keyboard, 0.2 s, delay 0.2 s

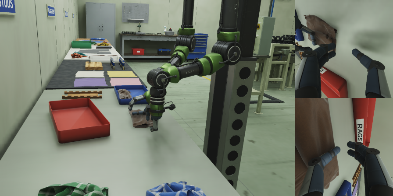R -58 450 1275, -82 55 -18, -53 -84 -12, 17, tips 0 -17 145, 12 16 147, -12 16 146. L 35 443 1087, -12 81 57, 17 59 -79, 40, tips 0 29 146, 12 -28 147, -12 -28 147. Base. Camera 1316, 1 29 96, 100 -4 0

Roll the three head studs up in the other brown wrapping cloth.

R> f2 x1
